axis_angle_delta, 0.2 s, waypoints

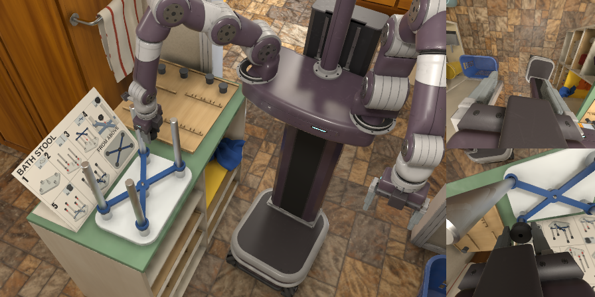R 337 -425 1038, -9 -10 -99, 99 9 -10, 43. L 344 325 1222, 4 5 -100, 1 -100 -5, 94. Base. Camera 961 235 2051, -54 -33 -78, -53 85 1

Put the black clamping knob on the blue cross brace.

right position: 3.5 0.8 -1.1; rotation: 0.04 0.07 1.00 21.6; gripper: 3.3
left position: 0.0 0.0 0.0
base: 0.0 0.0 0.0
